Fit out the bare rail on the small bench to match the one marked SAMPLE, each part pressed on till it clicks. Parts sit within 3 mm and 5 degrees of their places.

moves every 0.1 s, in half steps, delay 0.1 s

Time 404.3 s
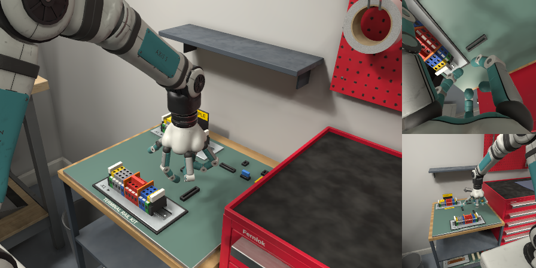C530 R496635435501600501574500433102t500377625i519494647m516522608r484522608l481493647e450519361

R598518559504500496500
R598518561504500496500
R598518559504500496500
R593516554504500496500
R583518550
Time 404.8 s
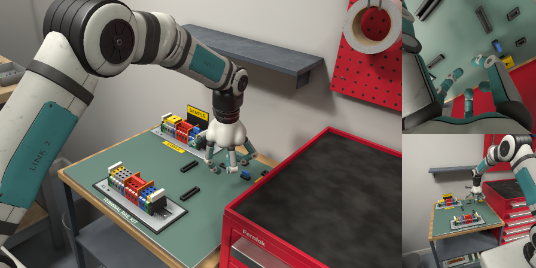C530 R522641452503600503574500433102t500377624i519494647m516522608r484522608l481493647e465535376

R562522538502500496500
R539524523
R517514509
R506504500
hold
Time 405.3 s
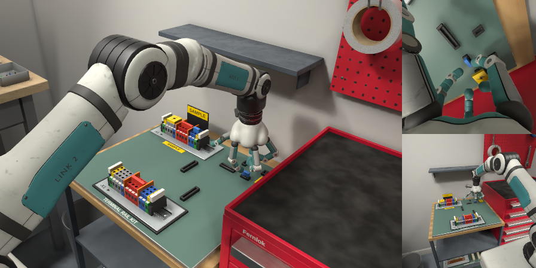C530 R537646461504600504574500433102t500377624i519494647m516522608r484522608l481493647e474550383

hold
hold
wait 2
R500508498t500497497
R500516498
R500522498
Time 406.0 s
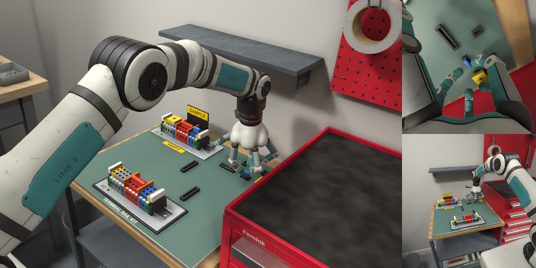C530 R537648461505600505574500433103t500375622i519494647m516522608r484522608l481493647e474550383

R500520498t500500501
R500512498
Rt500501501
Rt500501501
Rt500499500
Ri496501500l504502500
Rt500499499
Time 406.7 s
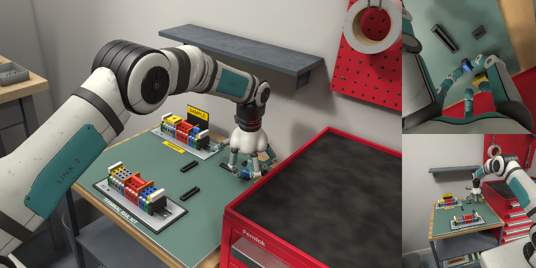C530 R537651461505600505574500433103t500376624i519494647m516522608r484522608l481493647e474552384

Rt500500499i496501500l504501500
Rt500503502i496501500l504501500
Rt500500499i496501500l504501500
Rt500497497i496502500l504501500
Rt500497498i496502500l504501500
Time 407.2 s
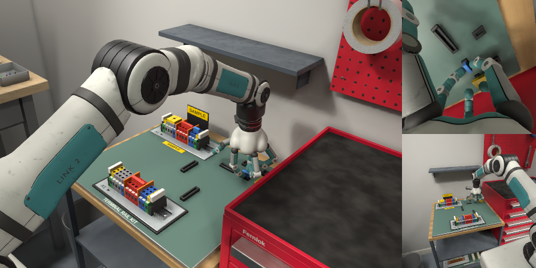C530 R537651461505600505574500433098t500382629i513495647m516522608r484522608l487496647e474552384

Rt500497497i496502500l504501500
Rt500497497i496501499l504501499
Rt500497497i495501499l504501499
Rt500497497i494501498l504502499
Rt500497497i493501497
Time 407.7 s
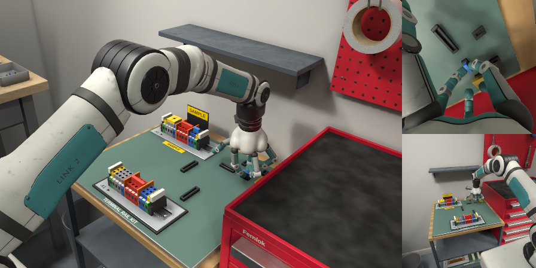C530 R537651461505600505574500433100t500379626i510497648m516522608r484522608l489496648e474552384

Rt500497497i492501496
R500498496t500497497i492501495l506501498
R500486496t500497497l508501497
R498472496
R485460491
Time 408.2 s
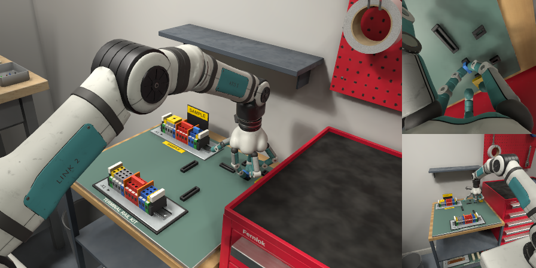C530 R537650461505600505574500433103t500376623i509497647m516522608r484522608l489497649e474550383

R463460480
R434466466
R409472454
R393476447
R389480444
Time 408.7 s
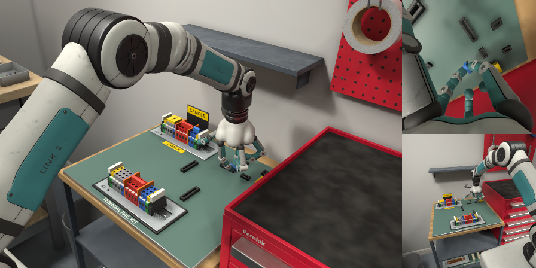C530 R524642455505600505574500433103t500375622i509498647m516522608r484522608l489497649e466536377

R389482444
R392482443
R392480443
R393480445
R397482447
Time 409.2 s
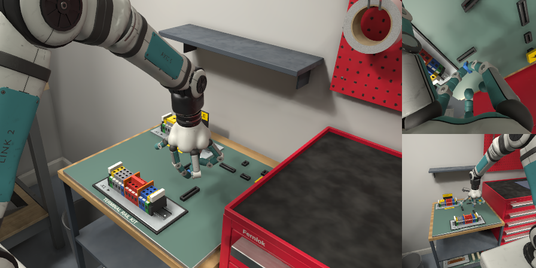C530 R492636438506600505574499433103t500375622i509498647m516522608r484522608l489497649e445517359

R407486452500498502500
R428498463
R452510475500500502500
R477510486
hold
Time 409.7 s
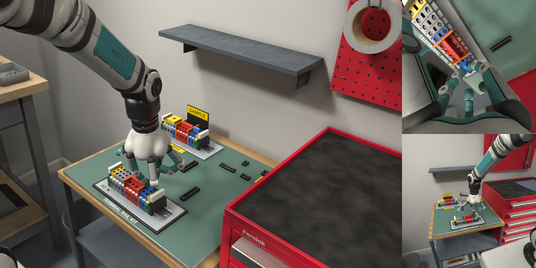C530 R473636429505600505575500433103t500375622i509498647m516522608r484522608l489497649e438512351

R500498498
hold
hold
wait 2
R502498500489500507500
R502498502481500515500
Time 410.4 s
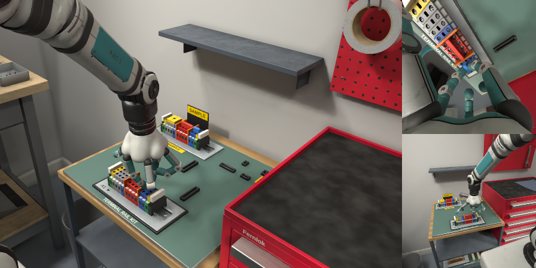C530 R472636429503600502575499433103t500375622i509498647m516522608r484522608l489497649e438512352

R504500504477500518500
R504498502479500517500
R502498500487500511500
hold
R500498496
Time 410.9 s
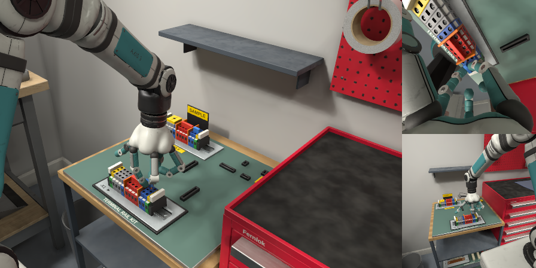C530 R472636429491599488575498434103t500375622i509498647m516522608r484522608l489497649e443516360

R500498496500500500500
hold
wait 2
R502502498
R502504498498500500500
R500504498
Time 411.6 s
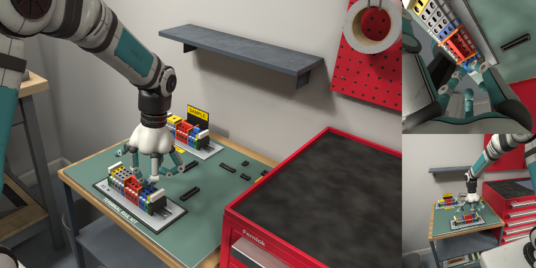C530 R472636429491599488575498434103t500375622i509498647m516522608r484522608l489497649e443517360

R500502498
R500504498
R500506498
R500508498
R500508498
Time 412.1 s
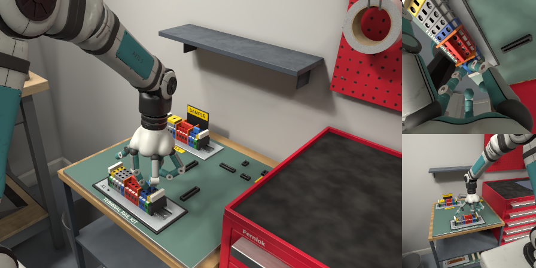C530 R472638429491599487575498434103t500375622i509498647m516522608r484522608l489497649e444517362

hold
R500500496
hold
hold
hold
Rt500499499i504499501l501500500
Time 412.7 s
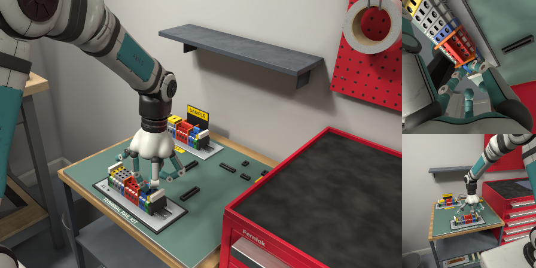C530 R472639429491599487575498434103t500375622i509498647m516522608r484522608l489497649e444518362

Rl501500500
Ri504499500l501500500
Ri504498500l500500499
Ri504498500
Ri502499500
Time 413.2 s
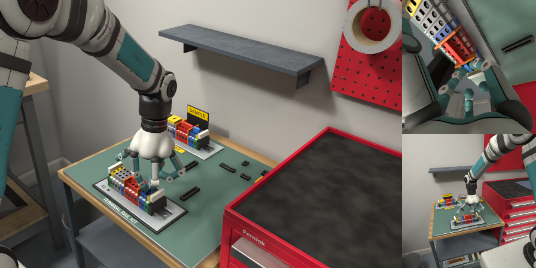C530 R472639429491599487575498434104t500374621i514496647m516522608r484522608l489497649e444518362

hold
Ri499500500l500500501
hold
Rl499500500
hold
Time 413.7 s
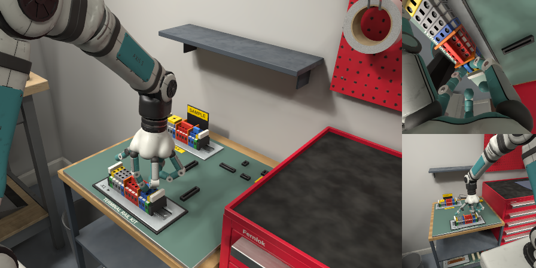C530 R472639429491599487575498434104t500374621i515495648m516522608r484522608l488497649e444518362

hold
Ri500500499l496498500
Ri501500499
Rl496498500
R500492498502498500500l497498500
